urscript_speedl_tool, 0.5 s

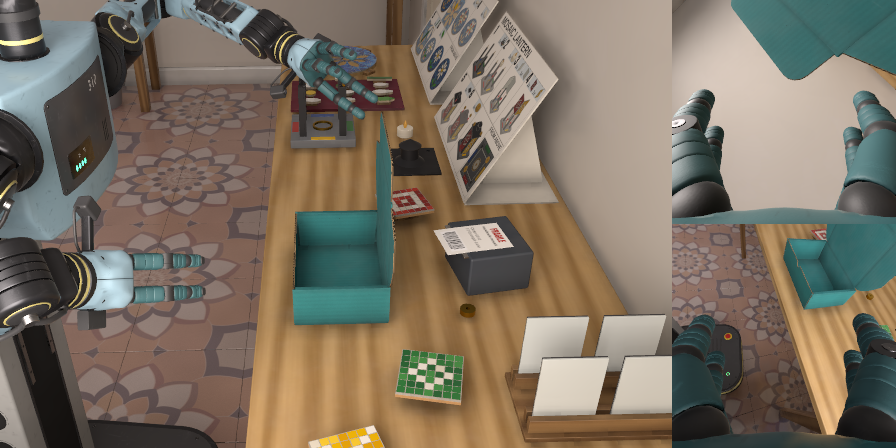R -235 541 738, 33 55 77, 94 -22 -25, 112, tips 19 -66 131, 19 66 131, -19 66 131, -19 -66 131. L 27 466 1177, 73 18 -66, 30 78 55, 112, tips 19 66 131, 19 -66 131, -19 -66 131, -19 66 131. Base. Camera 766, 0 53 85, 100 1 0

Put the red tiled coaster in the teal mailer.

speedl(in_tool([0.001, 0.000, 0.000, 0.00, 0.00, 0.00]), a=5) # right
rq_move(0) # right
set_thumb([0.000, 0.000, 0.000]) # right
set_index([0.000, 0.000, 0.000]) # right
set_middle([0.000, 0.000, 0.000]) # right
set_ring([0.000, 0.000, 0.000]) # right
speedl(in_tool([0.080, 0.234, -0.090, -0.87, 0.03, -2.20]), a=5) # left
rq_move(0) # left
set_thumb([0.000, 0.000, 0.000]) # left
set_index([0.000, 0.000, 0.000]) # left
set_middle([0.000, 0.000, 0.000]) # left
set_ring([0.000, 0.000, 0.000]) # left
set_base([0.000, 0.000, 0.000])
